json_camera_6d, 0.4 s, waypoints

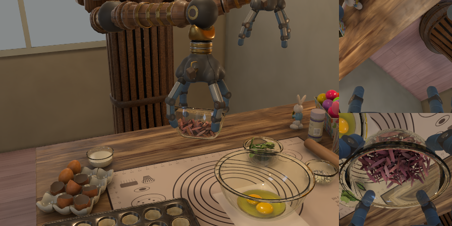R 82 14 1011, -1 96 28, -47 -25 85, 131, tips 0 -77 179, 76 0 179, 0 73 179, -73 0 179. L 368 -288 1398, 3 92 39, -91 19 -37, 195, tips 0 110 179, 110 0 179, 0 -110 179, -110 0 179. Camera 614, -3 -92 -39
{"right": {"position": [0.082, 0.014, 1.011], "rotation": [-0.882, 0.123, -0.455, -0.471, -0.247, 0.847], "gripper": 0.131, "thumb": [0.000, -0.077, 0.179], "index": [0.076, 0.000, 0.179], "middle": [0.000, 0.073, 0.179], "ring": [-0.073, 0.000, 0.179]}, "left": {"position": [0.368, -0.288, 1.398], "rotation": [0.414, 0.345, -0.842, -0.910, 0.186, -0.371], "gripper": 0.195, "thumb": [0.000, 0.110, 0.179], "index": [0.110, 0.000, 0.179], "middle": [0.000, -0.110, 0.179], "ring": [-0.110, 0.000, 0.179]}}

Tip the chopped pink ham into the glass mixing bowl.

{"right": {"position": [0.098, 0.024, 0.976], "rotation": [-0.729, 0.112, -0.676, -0.685, -0.089, 0.723], "gripper": 0.116, "thumb": [0.000, -0.053, 0.176], "index": [0.037, 0.000, 0.172], "middle": [0.002, 0.037, 0.172], "ring": [-0.037, 0.000, 0.172]}, "left": {"position": [0.368, -0.288, 1.399], "rotation": [0.414, 0.344, -0.843, -0.910, 0.186, -0.371], "gripper": 0.195, "thumb": [0.000, 0.110, 0.179], "index": [0.110, 0.000, 0.179], "middle": [0.000, -0.110, 0.179], "ring": [-0.110, 0.000, 0.179]}}
